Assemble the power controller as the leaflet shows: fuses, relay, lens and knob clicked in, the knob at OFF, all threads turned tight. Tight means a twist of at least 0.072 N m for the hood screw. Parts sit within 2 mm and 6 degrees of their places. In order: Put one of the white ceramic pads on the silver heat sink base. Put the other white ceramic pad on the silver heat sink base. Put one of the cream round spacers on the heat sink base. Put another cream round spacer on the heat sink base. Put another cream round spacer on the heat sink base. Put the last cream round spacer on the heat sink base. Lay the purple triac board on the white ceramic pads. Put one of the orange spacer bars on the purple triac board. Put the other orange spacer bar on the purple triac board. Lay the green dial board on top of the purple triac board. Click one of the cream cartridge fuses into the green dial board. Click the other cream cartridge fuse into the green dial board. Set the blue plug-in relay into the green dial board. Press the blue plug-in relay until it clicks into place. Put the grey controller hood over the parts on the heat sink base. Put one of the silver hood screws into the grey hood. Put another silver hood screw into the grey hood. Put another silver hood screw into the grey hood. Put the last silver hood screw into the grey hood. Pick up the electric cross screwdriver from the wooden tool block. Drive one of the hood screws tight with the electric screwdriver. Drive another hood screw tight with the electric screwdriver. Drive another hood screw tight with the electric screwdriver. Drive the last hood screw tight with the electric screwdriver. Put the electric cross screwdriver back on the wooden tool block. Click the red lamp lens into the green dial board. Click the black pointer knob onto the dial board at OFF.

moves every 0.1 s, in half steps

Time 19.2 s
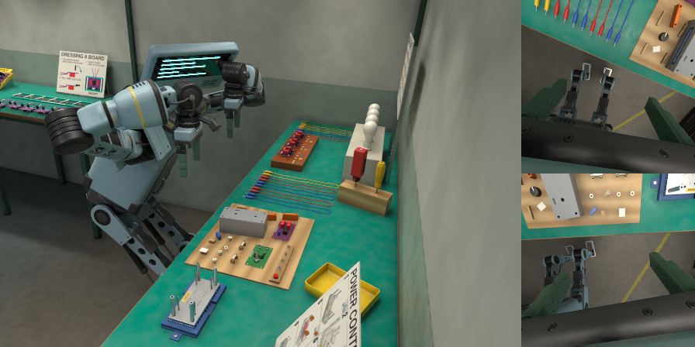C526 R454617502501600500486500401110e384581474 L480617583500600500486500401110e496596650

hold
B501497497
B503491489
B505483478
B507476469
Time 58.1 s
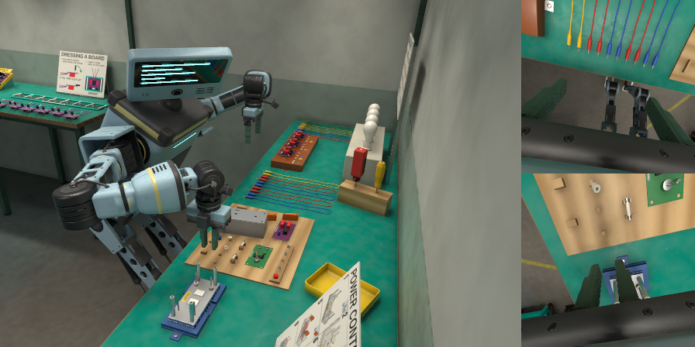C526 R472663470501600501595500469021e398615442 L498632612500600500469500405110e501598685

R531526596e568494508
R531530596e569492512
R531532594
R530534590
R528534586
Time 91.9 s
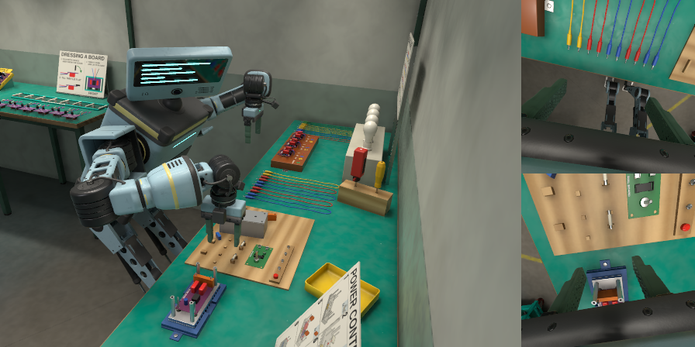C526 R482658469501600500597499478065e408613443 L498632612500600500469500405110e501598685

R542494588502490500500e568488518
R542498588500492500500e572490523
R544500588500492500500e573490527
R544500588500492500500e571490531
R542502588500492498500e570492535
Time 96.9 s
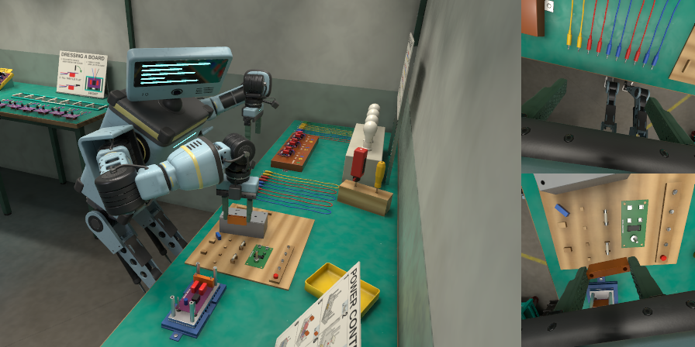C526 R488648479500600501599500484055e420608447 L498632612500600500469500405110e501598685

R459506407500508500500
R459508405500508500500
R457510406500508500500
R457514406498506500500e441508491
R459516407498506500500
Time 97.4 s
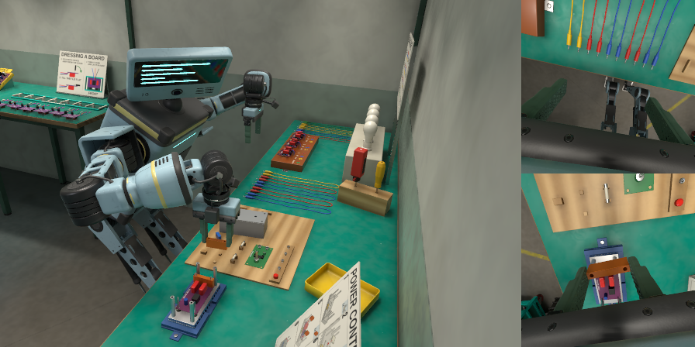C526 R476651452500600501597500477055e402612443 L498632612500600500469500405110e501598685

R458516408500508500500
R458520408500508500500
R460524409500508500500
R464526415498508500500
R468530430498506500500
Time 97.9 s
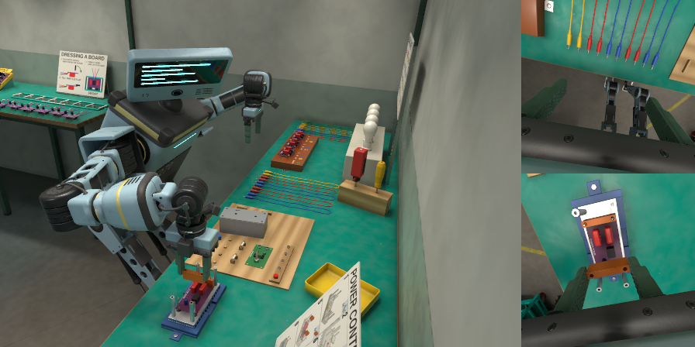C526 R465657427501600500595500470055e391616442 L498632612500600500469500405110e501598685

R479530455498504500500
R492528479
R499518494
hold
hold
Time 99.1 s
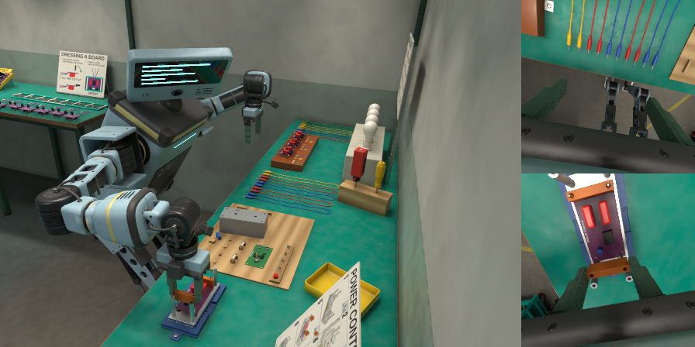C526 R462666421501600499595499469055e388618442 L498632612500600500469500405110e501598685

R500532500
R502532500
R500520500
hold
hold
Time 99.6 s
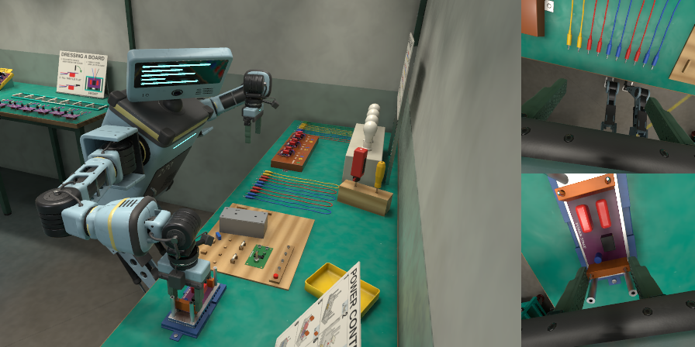C526 R462672421501600499595499469055e388620442 L498632612500600500469500405110e501598685

R500500500500500500510
hold
hold
hold
R500488500e500490498
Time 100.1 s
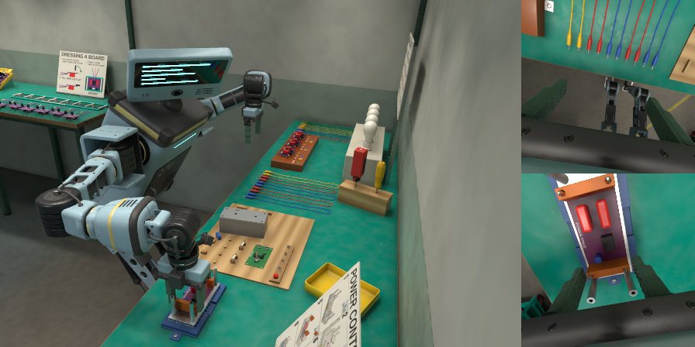C526 R462672421501600499595499469065e388620442 L498632612500600500469500405110e501598685

R500470500
R502458502
R502454504
R512458518
R529472542
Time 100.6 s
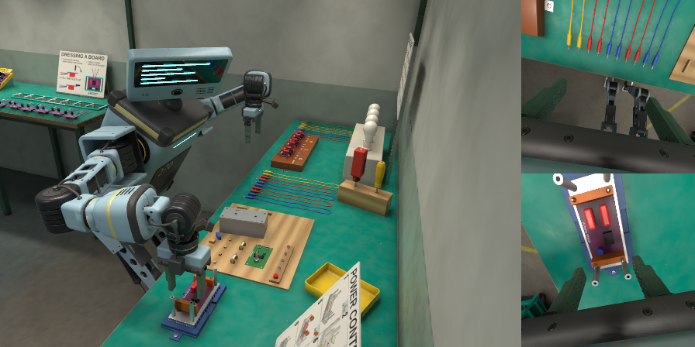C526 R463661423501600499595499468065e389617442 L498632612500600500469500405110e501598685

R545484562500500500493
R554494575
R557498581500500500487
R557502581e554488504
R559504581502500500494e558488507
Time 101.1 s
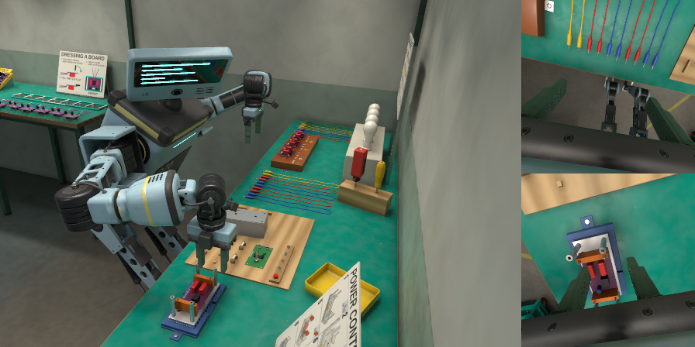C526 R478659443501600500595499469051e401615442 L498632612500600500469500405110e501597685

R559506581e563490510
R557510581500500500496
R559510581
R559514581
R557516581
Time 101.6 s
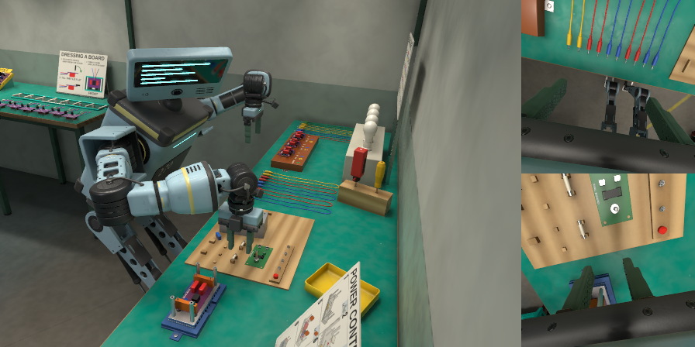C526 R494662466501600500595499468041e420614447 L498632612500600500469500405110e501598685

R555520577e567498528
R554526573e567496532
R540530557e551506526
R522532533
R509524511
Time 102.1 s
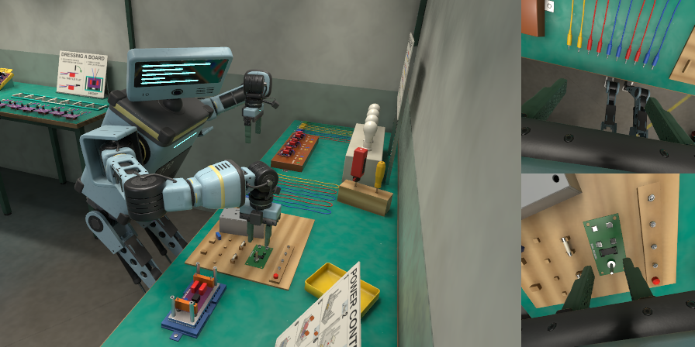C526 R506670483500600500595500468041e435615454 L498632612500600500469500405110e501598685

R502510502
R500502500
hold
hold
R500512500
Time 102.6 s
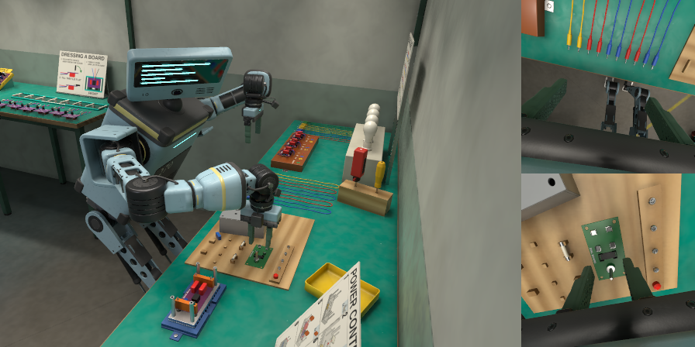C526 R506671483501600501595499468041e435616454 L498632612500600500469500405110e501598685

R500526500
R500536500
R500538500
R500536500
R500528498
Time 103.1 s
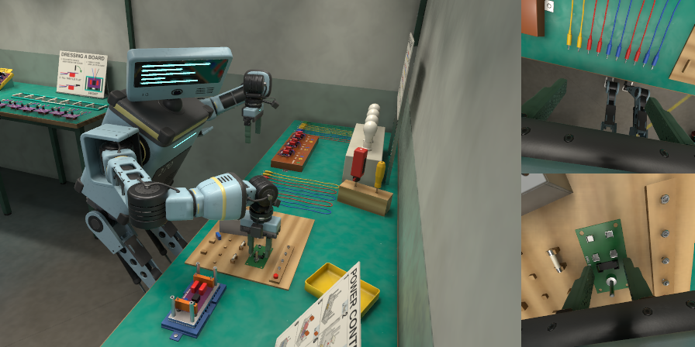C526 R506681483501600501595499468041e435620454 L498632612500600500469500405110e501598685

R500516500
hold
hold
R500500500502500500484
hold
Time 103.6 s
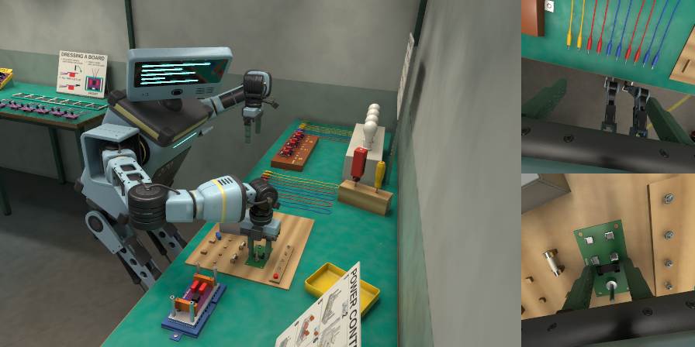C526 R506682483501600501595500468034e435621454 L498632612500600500469500405110e501598685

hold
hold
hold
R500500500500500500493
R500500500500500500504
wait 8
R498482498
R495464495
R484444482e481470490
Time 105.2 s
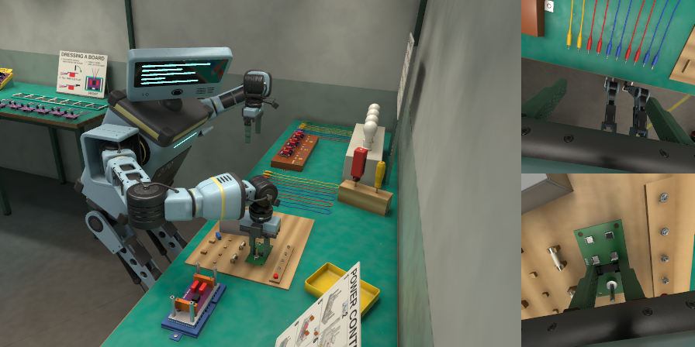C526 R506678483501600502595500468030e434620453 L498632612500600500469500405110e501598685

R472434464
R461436451
R453448440
R447460433
R444468429
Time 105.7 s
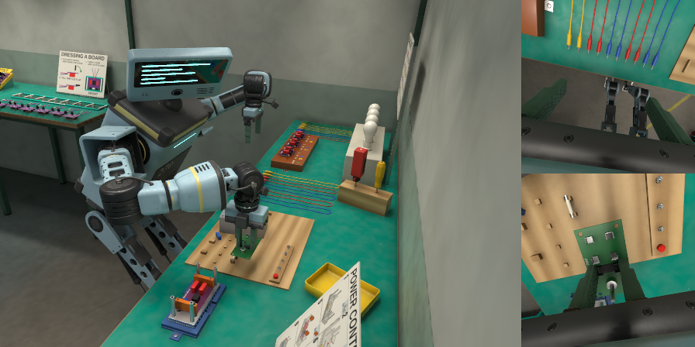C526 R495663469501600501595499468030e421614447 L498632612500600500469500405110e501598685

R442474427
R442480427e434496482
R442488427e435498484
R442494425e437504490
R440500424e440506495
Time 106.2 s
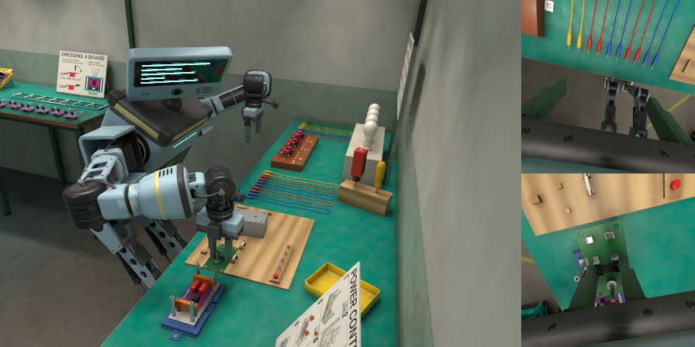C526 R478658448501600501595499468030e402614442 L498632612500600500469500405110e501598685

R442504427
R447514433
R456524442
R472532462
R488532484
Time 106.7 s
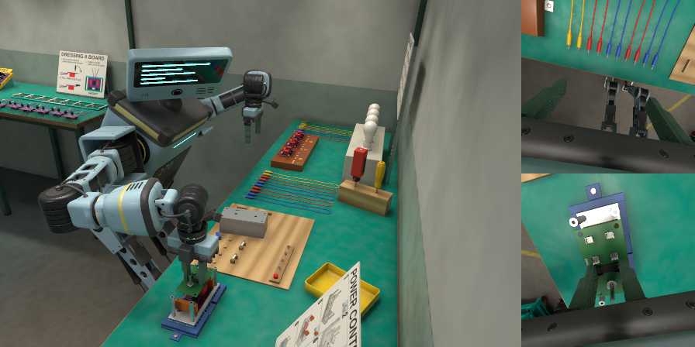C526 R465663431501600501595499468030e390617442 L497632612500600500469500405110e501598685

R498518498
hold
R500500500
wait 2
R500502500
R500504500
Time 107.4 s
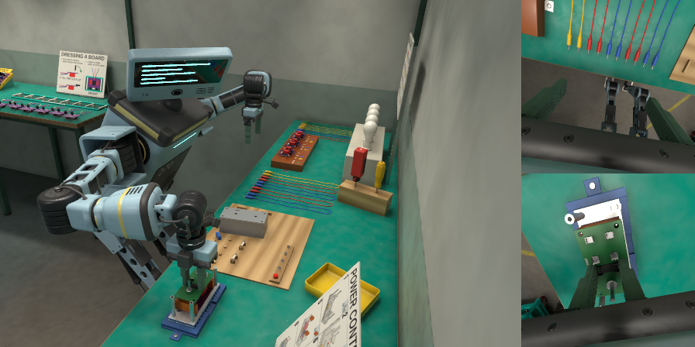C526 R465665431501600500595499468030e389618442 L498632612500600500469500405110e501598685

R500508500
R502510500
R502510500
R500510500
hold
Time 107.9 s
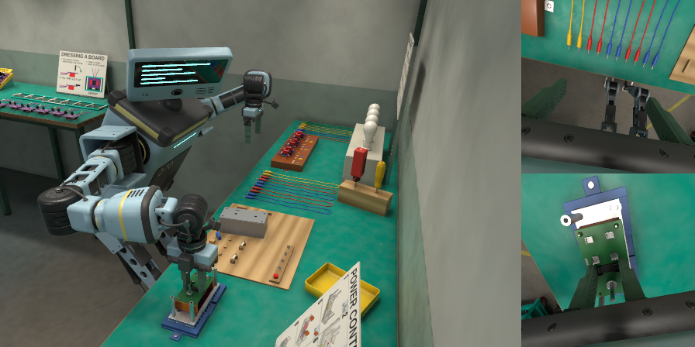C526 R465668431501600500595499468030e389618442 L498632612500600500469500405110e501598685

R500502500
hold
hold
R500500500500498500510
hold
hold
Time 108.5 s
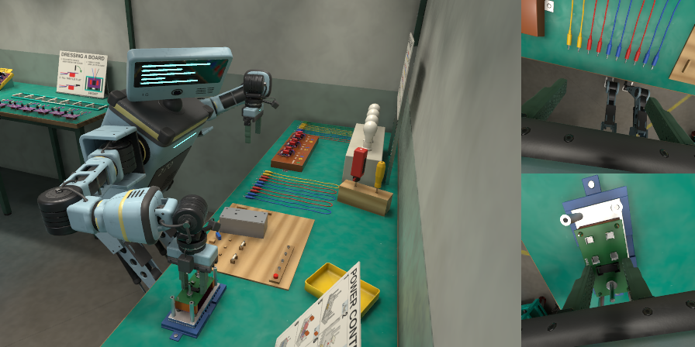C526 R465668431501600500595499469040e389618442 L498632612500600500469500405110e501598685

hold
R500490500
R500472502
R506460517496502500500
R517458542488502501497
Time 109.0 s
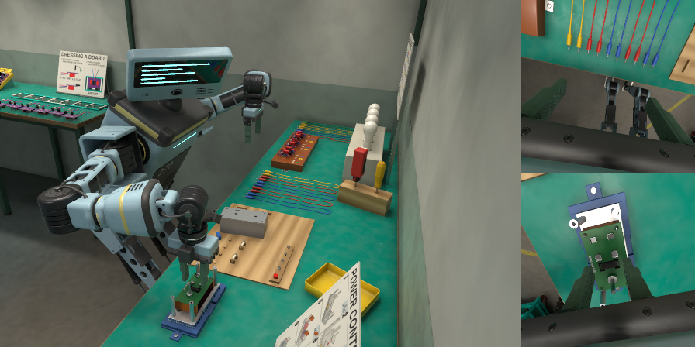C526 R466662434501600498595498468040e390617442 L498632612500600500469500405110e501598685

R530468566482500500500
R539488581480500500491e544486501
R540508587482502500482e554488502
R542520590482502500500e564492506
R540528589482502500496e573492509
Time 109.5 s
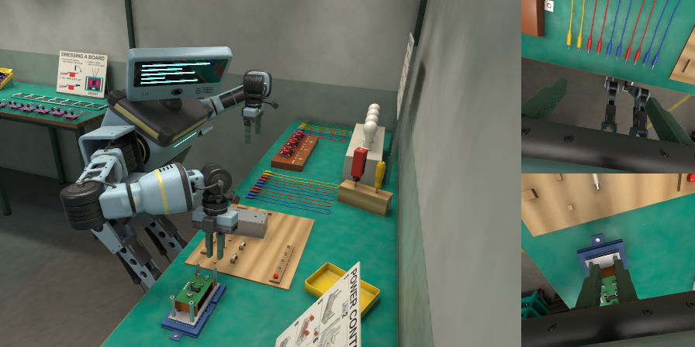C526 R477662457501598480595493468015e402615442 L498632612500600500469500405110e501598685

R540530587482502500500
R539538583482502500500
R535546577482500498500
R527546558486500498500
R516540534
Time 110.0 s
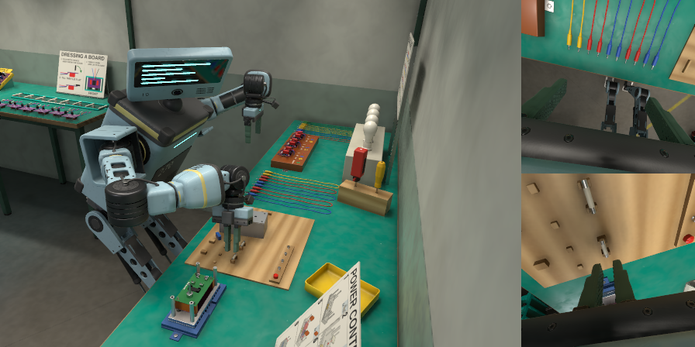C526 R486673477501594466594488469015e424616448 L498632612500600500469500405110e501598685

R506528515498500500500
R502512502
hold
hold
hold
R502506500
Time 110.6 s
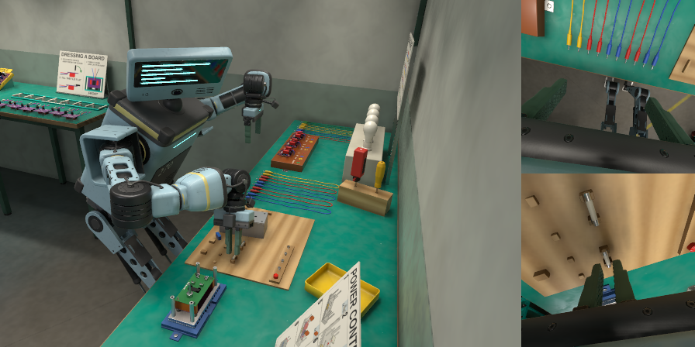C526 R487676478501594465594487469015e426617449 L498632612500600500469500405110e501598685

R502514500500500502500
R502516500
R502514498
hold
R500504500502500500500
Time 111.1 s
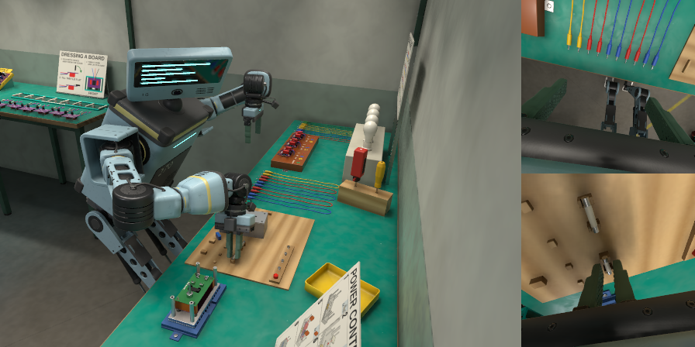C526 R487679478500594465594488469015e427619449 L498632612500600500469500405110e501598685

R500500500502500500485
R500500500
hold
hold
hold
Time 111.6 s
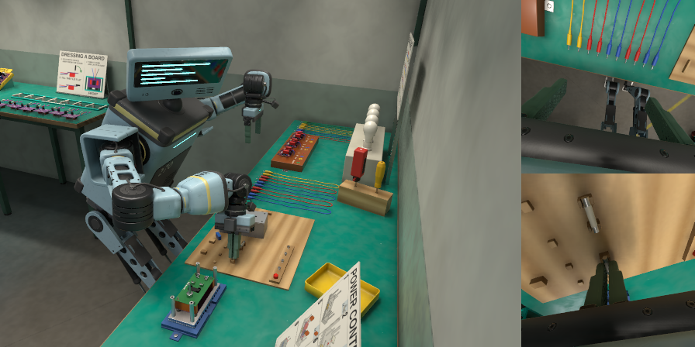C526 R487679478500594466594489469005e427619449 L498632612500600500469500405110e501598685

hold
R500484498
R497466494500500502500
R489448477e483476494
R483440458502500504500e467472488
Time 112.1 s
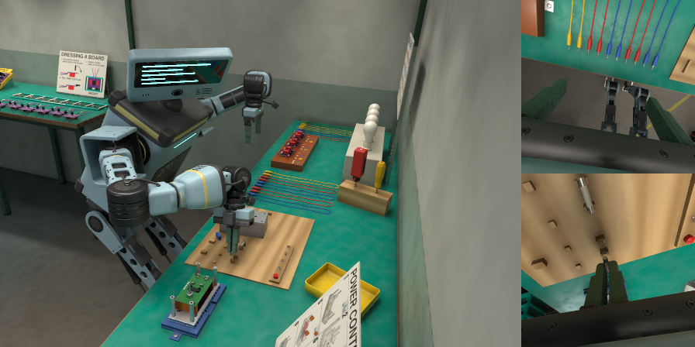C526 R486671474499594466594490469005e425616448 L498633612500600500469500405110e501598685

R475444441501500506500e452476482
R470452428501500506500
R467464422501500506500
R465470419501500506500
R465478417501500506500
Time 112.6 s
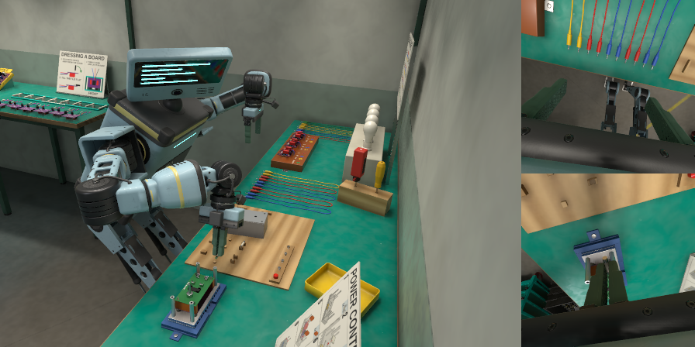C526 R477660453494594467595495469005e410613444 L498632612500600500469500405110e501598685

R466488415501502506500
R469504424501500506500
R475518437502500504500
R486526462502500502500
R494528485e492504497
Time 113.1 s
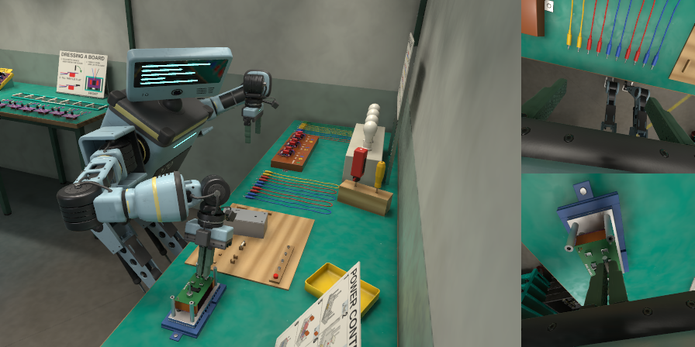C526 R470663437490595469595500469005e400615442 L498632612500600500469500405110e501598685

R498520496e498498500
hold
hold
hold
R502502502
R502504502
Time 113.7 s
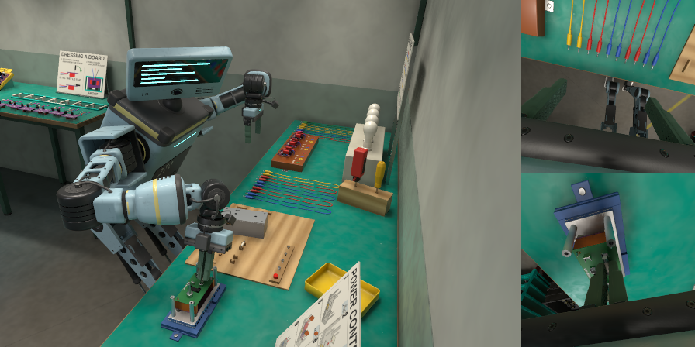C526 R470665437490595469595500469005e400615442 L498632612500600500469500405110e501598685

R500508500
R500512500
R500516500
R500520500
R500520500
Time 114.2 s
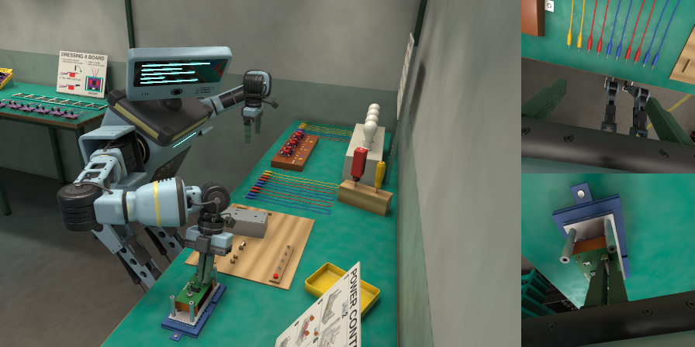C526 R470667437490594468595499469005e400616442 L497632612500600500469500405110e501598685

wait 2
R500508500
R500504500
R500498500
R500494500
hold
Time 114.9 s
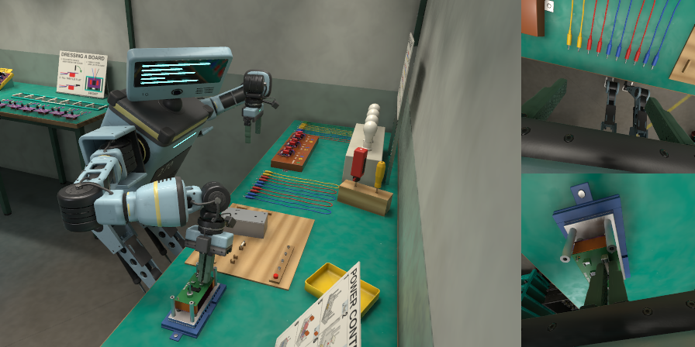C526 R470667437490595469595500469005e400616442 L498632612500600500469500405110e501598685

hold
hold
R500502500
R500504500500500500510
R500504500500500500508
hold
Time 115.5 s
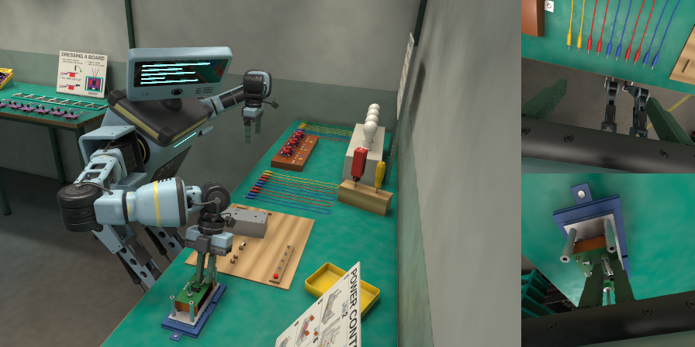C526 R470667437490595469595500469013e400616442 L498632612500600500469500405110e501598685

hold
R500496500
R500482502
R503468510500500502500
R514466536500500504500
